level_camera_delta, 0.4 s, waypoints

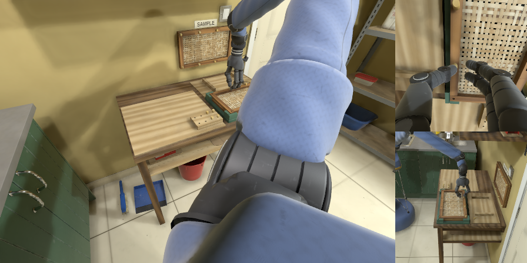R 204 494 963, -1 100 2, 45 2 -89, 17, tips 0 -21 176, 15 19 178, -15 19 178. Base. Head -63 42. Camera 583, 0 67 74, 100 0 0

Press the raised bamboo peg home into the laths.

R500510498498500499501t500500501i500500500m500500500 B500500500
